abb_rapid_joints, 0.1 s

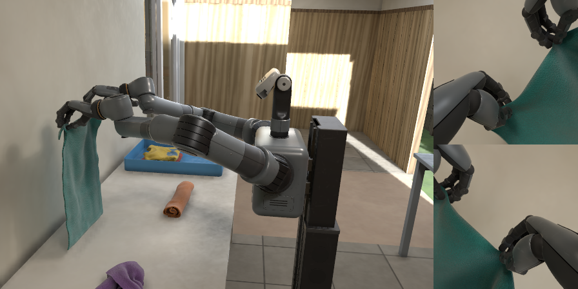R joints 82 49 -52 91 33 -59 47, 754 -76 1287, 65 0 -76, 73 27 62, 0, tips 17 44 121, 25 60 125, 6 58 125, -13 51 121. L joints 117 64 -106 96 40 -35 78, 755 100 1269, 64 0 -77, -74 27 -62, 1, tips 18 -44 121, 25 -61 124, 6 -62 125, -13 -55 121. Torso joints 628. Base. Camera 143 1263 1605, 9 -95 -30, -99 -11 3
T_ROB_R: MoveAbsJ [81.9,49.2,-52.1,91.1,32.6,-58.8,47.4], vmax, fine, tool0;
T_ROB_R: g_MoveTo 0.0;
T_ROB_R: Set_thumb [16.9,43.6,121.1];
T_ROB_R: Set_index [24.6,59.6,125.2];
T_ROB_R: Set_middle [5.6,57.5,124.6];
T_ROB_R: Set_ring [-12.9,51.2,121.0];
T_ROB_L: MoveAbsJ [116.7,64.0,-106.0,95.6,39.6,-35.3,77.9], vmax, fine, tool0;
T_ROB_L: g_MoveTo 0.7;
T_ROB_L: Set_thumb [17.7,-44.3,120.6];
T_ROB_L: Set_index [24.8,-61.1,124.5];
T_ROB_L: Set_middle [5.6,-62.0,125.1];
T_ROB_L: Set_ring [-13.3,-55.1,121.2];
Set_torso [627.8];
Set_base [0.0,0.0,0.0];

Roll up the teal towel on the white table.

T_ROB_R: MoveAbsJ [80.8,49.2,-52.2,91.6,31.5,-58.4,48.0], vmax, fine, tool0;
T_ROB_R: Set_thumb [21.4,69.1,107.2];
T_ROB_R: Set_index [22.6,37.7,115.6];
T_ROB_R: Set_middle [5.6,47.2,120.1];
T_ROB_R: Set_ring [-13.1,51.7,121.0];
T_ROB_L: MoveAbsJ [115.1,64.1,-105.6,96.0,37.3,-35.4,79.2], vmax, fine, tool0;
T_ROB_L: g_MoveTo 0.0;
T_ROB_L: Set_thumb [21.0,-68.2,107.8];
T_ROB_L: Set_index [22.7,-41.6,116.3];
T_ROB_L: Set_middle [5.6,-51.1,120.2];
T_ROB_L: Set_ring [-13.4,-55.0,121.2];
Set_base [-0.1,0.0,0.0];
